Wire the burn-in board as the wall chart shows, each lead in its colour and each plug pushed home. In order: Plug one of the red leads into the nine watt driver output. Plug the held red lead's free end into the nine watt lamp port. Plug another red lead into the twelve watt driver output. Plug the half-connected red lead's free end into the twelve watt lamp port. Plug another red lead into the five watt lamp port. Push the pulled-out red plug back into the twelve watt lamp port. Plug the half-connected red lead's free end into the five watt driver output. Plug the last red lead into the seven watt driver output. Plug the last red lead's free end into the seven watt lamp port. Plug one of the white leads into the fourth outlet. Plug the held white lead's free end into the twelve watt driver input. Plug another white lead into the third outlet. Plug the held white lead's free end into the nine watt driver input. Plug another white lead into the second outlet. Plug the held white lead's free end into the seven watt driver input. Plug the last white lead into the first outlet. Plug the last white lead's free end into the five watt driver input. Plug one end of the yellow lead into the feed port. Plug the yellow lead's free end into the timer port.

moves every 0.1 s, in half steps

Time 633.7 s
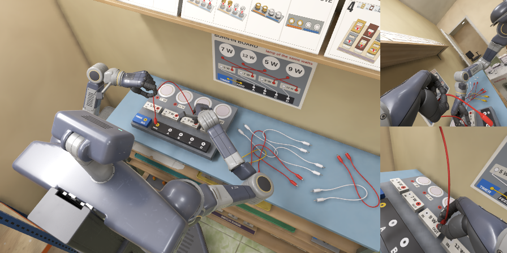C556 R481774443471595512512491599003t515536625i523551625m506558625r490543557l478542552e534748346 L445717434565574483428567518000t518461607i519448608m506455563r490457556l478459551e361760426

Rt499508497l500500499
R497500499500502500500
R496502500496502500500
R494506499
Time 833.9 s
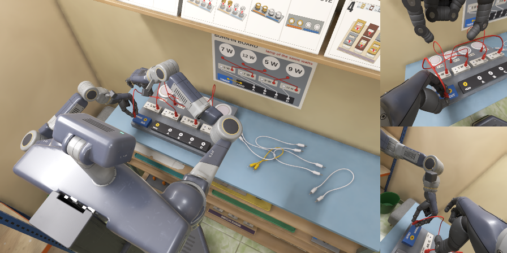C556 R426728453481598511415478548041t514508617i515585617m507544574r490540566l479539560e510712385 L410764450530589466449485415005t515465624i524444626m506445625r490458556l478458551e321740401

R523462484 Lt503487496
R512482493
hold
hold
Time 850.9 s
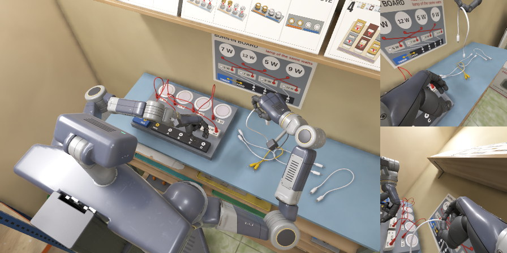C556 R537708405467577555461436566000t517539607i519552608m507545562r490543556l478542551e545736308 L490752403529588462422499438024t515473624i524434625m506434625r491459566l478461559e387727443

R488498484 L615526477498498497500e608510482
R493498492 L599544510e572520480
R495498499500498500500 L581558538e544524483
L557560556e521524488
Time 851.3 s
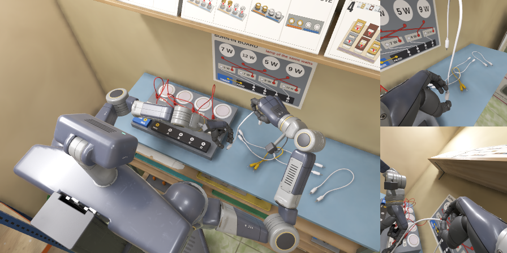C556 R536708403467577555461436566000t517539607i519552608m507545562r490543556l478542551e545737306 L513761403530587461422499438024t515473624i524434625m506434625r491459566l478461559e406730439

L536552560e507522491
L519536547501498497500e500514496
L510522529e500512496
L502510515e501508497
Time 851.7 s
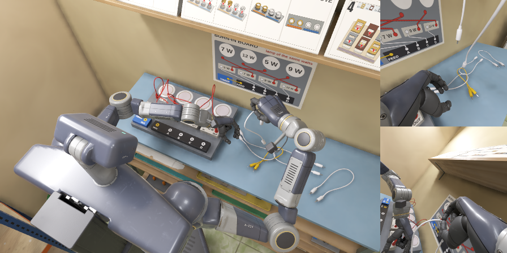C556 R536708403467577555461436566000t517539607i519552608m507545562r490543556l478542551e545737306 L519769412531587461422500438024t515473624i524434625m506434625r491459566l478461559e407734438

hold
hold
L497498499
hold
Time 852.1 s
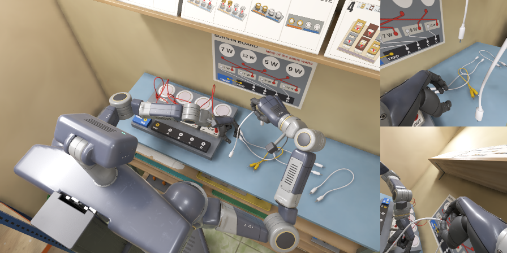C556 R536708403467577555461436566000t517539607i519552608m507545562r490543556l478542551e545737306 L519770413531587461422500437024t515473624i524434625m506434625r491459566l478461559e406734438

hold
R495498499 L496500500
hold
hold
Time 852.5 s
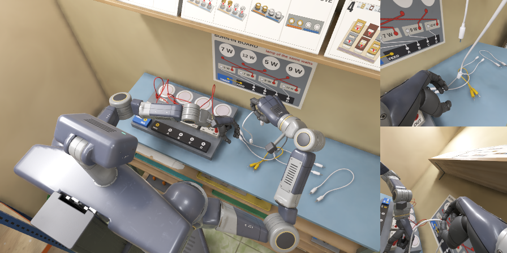C556 R536708403467577555461436566000t517539607i519552608m507545562r490543556l478542551e545737306 L519770413531587461422500437024t515473624i524434625m506434625r491459566l478461559e406734438

hold
hold
hold
hold
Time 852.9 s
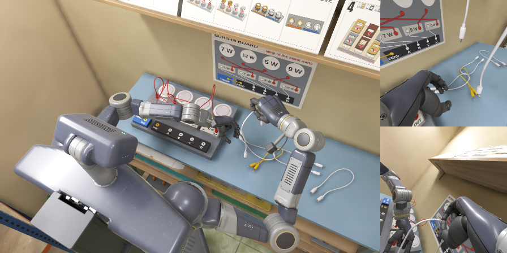C556 R536708403467577555461436566000t517539607i519552608m507545562r490543556l478542551e545737306 L519770413531587461422500437024t515473624i524434625m506434625r491459566l478461559e406734438

hold
hold
hold
hold
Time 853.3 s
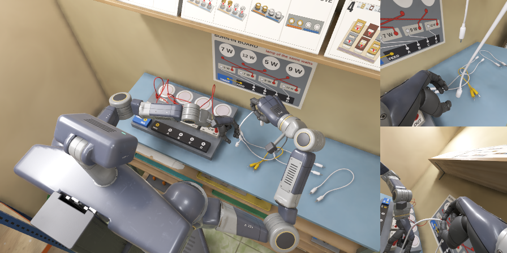C556 R536708403467577555461436566000t517539607i519552608m507545562r490543556l478542551e545737306 L519770413531587461422500437024t515473624i524434625m506434625r491459566l478461559e406734438

hold
hold
hold
hold
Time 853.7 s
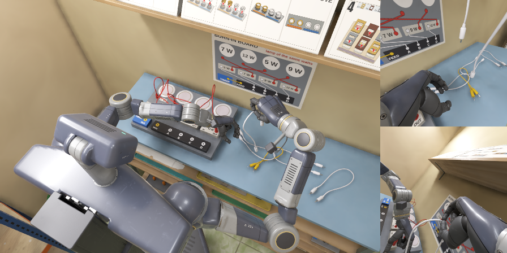C556 R536708403467577555461436566000t517539607i519552608m507545562r490543556l478542551e545737306 L519770413531587461422500437024t515473624i524434625m506434625r491459566l478461559e406734438

hold
hold
hold
hold
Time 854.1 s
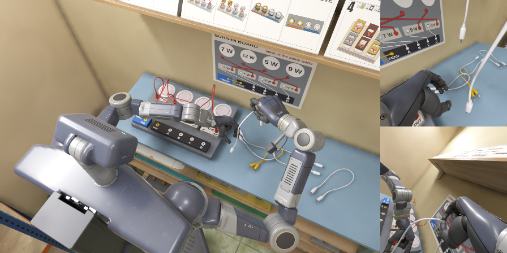C556 R536708403467577555461436566000t517539607i519552608m507545562r490543556l478542551e545737306 L519770413531587461422500437024t515473624i524434625m506434625r491459566l478461559e406734438

hold
hold
hold
hold
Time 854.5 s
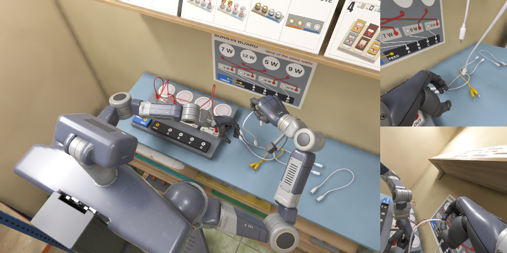C556 R536708403467577555461436566000t517539607i519552608m507545562r490543556l478542551e545737306 L519770413531587461422500437024t515473624i524434625m506434625r491459566l478461559e406734438

hold
hold
hold
hold
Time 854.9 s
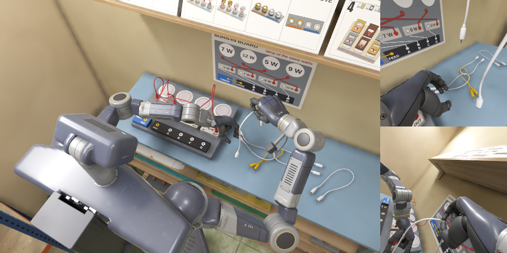C556 R536708403467577555461436566000t517539607i519552608m507545562r490543556l478542551e545737306 L519770413531587461422500437024t515473624i524434625m506434625r491459566l478461559e406734438

hold
hold
hold
hold
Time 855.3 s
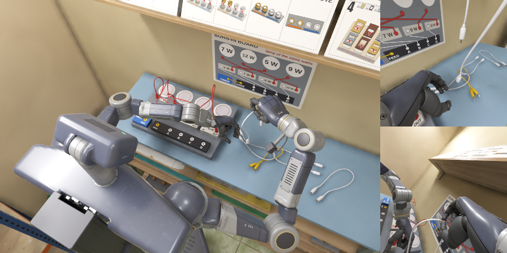C556 R536708403467577555461436566000t517539607i519552608m507545562r490543556l478542551e545737306 L519770413531587461422500437024t515473624i524434625m506434625r491459566l478461559e406734438

hold
hold
hold
hold
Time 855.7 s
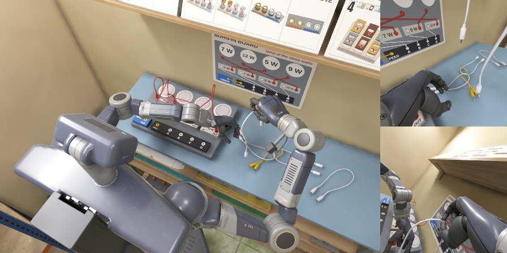C556 R536708403467577555461436566000t517539607i519552608m507545562r490543556l478542551e545737306 L519770413531587461422500437024t515473624i524434625m506434625r491459566l478461559e406734438

hold
hold
hold
hold
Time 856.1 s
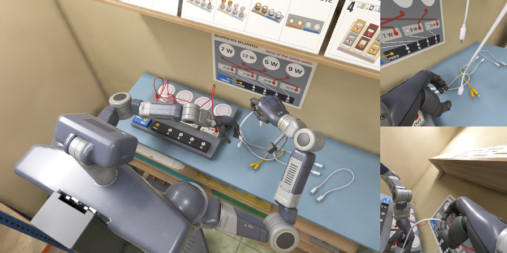C556 R536708403467577555461436566000t517539607i519552608m507545562r490543556l478542551e545737306 L519770413531587461422500437024t515473624i524434625m506434625r491459566l478461559e406734438

hold
hold
hold
hold
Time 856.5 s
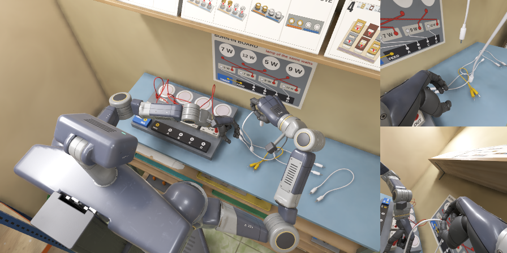C556 R536708403467577555461436566000t517539607i519552608m507545562r490543556l478542551e545737306 L519770413531587461422500437024t515473624i524434625m506434625r491459566l478461559e406734438

hold
hold
hold
hold
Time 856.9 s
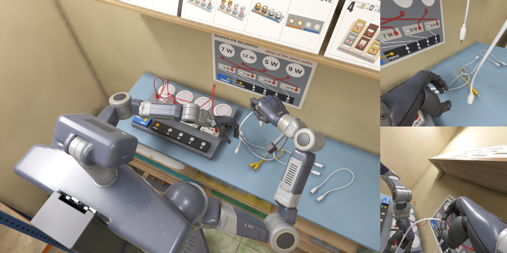C556 R536708403467577555461436566000t517539607i519552608m507545562r490543556l478542551e545737306 L519770413531587461422500437024t515473624i524434625m506434625r491459566l478461559e406734438

hold
hold
hold
hold
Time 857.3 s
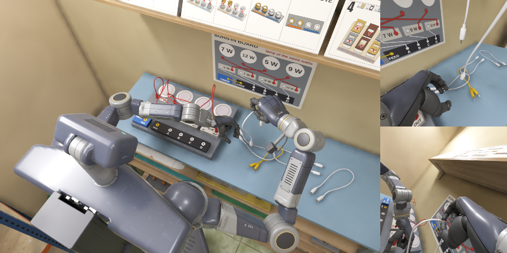C556 R536708403467577555461436566000t517539607i519552608m507545562r490543556l478542551e545737306 L519770413531587461422500437024t515473624i524434625m506434625r491459566l478461559e406734438

hold
hold
hold
hold
